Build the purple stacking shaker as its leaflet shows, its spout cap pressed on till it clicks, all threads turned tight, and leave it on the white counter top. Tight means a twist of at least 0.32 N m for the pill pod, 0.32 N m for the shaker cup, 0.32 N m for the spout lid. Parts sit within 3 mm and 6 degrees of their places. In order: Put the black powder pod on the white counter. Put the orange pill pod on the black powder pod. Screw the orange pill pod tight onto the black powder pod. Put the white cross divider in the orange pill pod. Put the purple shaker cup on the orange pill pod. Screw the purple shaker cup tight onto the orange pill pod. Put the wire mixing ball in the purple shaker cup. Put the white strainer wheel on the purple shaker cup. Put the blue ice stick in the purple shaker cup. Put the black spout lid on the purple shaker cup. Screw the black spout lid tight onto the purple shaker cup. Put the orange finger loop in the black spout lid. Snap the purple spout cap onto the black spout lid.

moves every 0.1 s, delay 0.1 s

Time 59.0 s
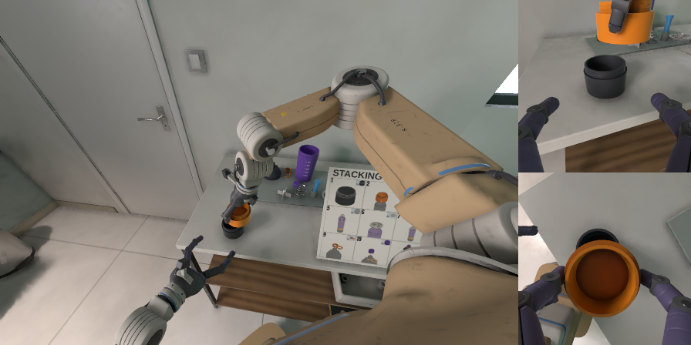C539 R483612339477595521567500574073t500452646i500542646e546524336 L464631318541524588591500457104t500561646i500440647e441614200 E467539

hold
Le492499501
Le479499500
Le469499500
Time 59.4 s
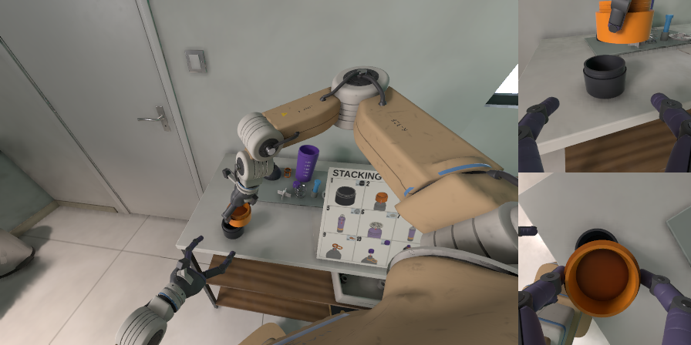C539 R483612339477595521567500574073t500452646i500542646e546525336 L464631318541524588590500457104t500561646i500440647e437614200 E467539

L500499499e467498502
Le468496504
Le469494506
R500500498 L501499501e479495508
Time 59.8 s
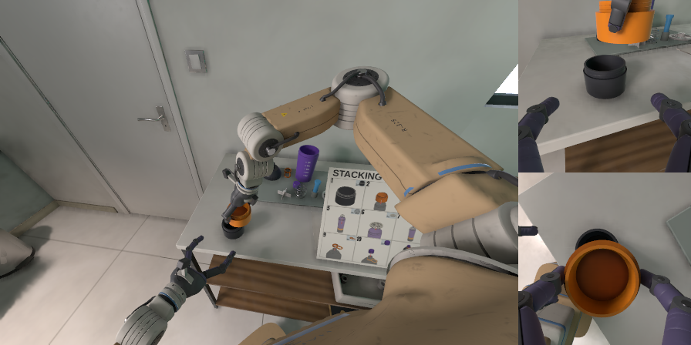C539 R483612339477595521567500574073t500452646i500542646e546525336 L464631318541524588591500457104t500561646i500440647e424612201 E467539

R501502499 L503500504
R502504500 L506502510
R502507500 L509504518
R501509499 L511506523
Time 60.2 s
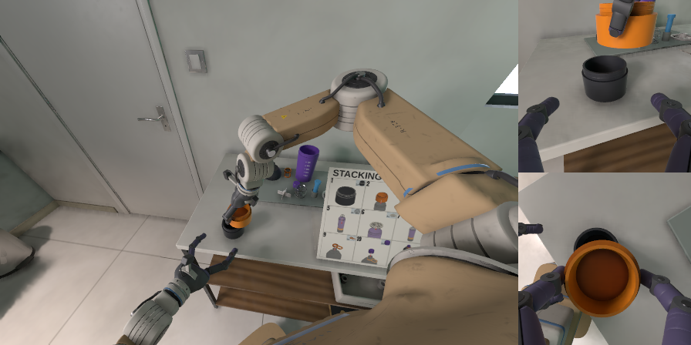C539 R483615339477595521567500574073t500452646i500542646e546526337 L467633323541524588590500457104t500561646i500440647e424611207 E467539

R501509499 L513507526
R501506499 L513506526
R501503498 L512505524
R500501498 L510504520
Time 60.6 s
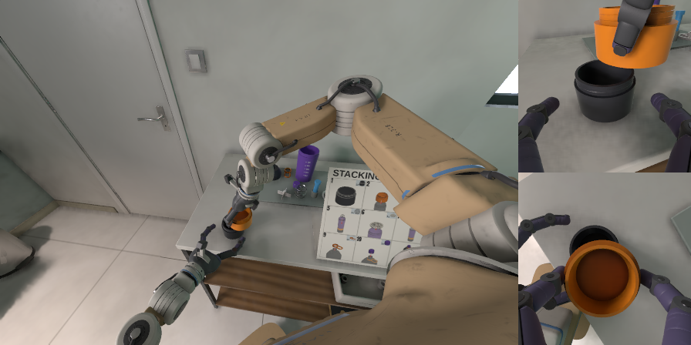C539 R483618339477595521567500574073t500452646i500542646e546529337 L472636335541524588590500457104t500561646i500440647e430609219 E467539

L508503515e505490522
L506501510e501491517
L503500505e499494511
L501499502
